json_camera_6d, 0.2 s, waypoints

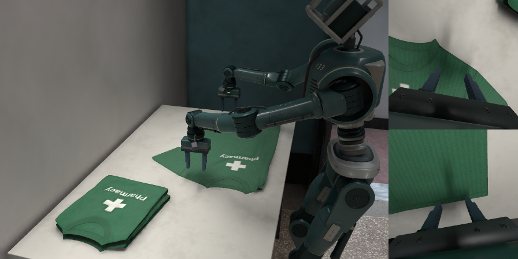R 186 -108 2148, 1 91 42, -96 -10 25, 55. L 8 148 1619, 1 91 41, -96 -11 27, 55. Base. Camera 1658, -1 -91 -41
{"right": {"position": [0.186, -0.108, 2.148], "rotation": [-0.275, 0.408, -0.870, -0.961, -0.104, 0.255], "gripper": 0.055}, "left": {"position": [0.008, 0.148, 1.619], "rotation": [-0.286, 0.401, -0.871, -0.958, -0.107, 0.265], "gripper": 0.055}, "base": [0.000, 0.000, 0.000]}

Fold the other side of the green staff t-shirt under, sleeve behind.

{"right": {"position": [0.188, -0.079, 2.160], "rotation": [-0.279, 0.420, -0.864, -0.960, -0.113, 0.255], "gripper": 0.055}, "left": {"position": [0.008, 0.169, 1.629], "rotation": [-0.286, 0.401, -0.871, -0.958, -0.109, 0.265], "gripper": 0.055}, "base": [0.000, 0.000, 0.000]}
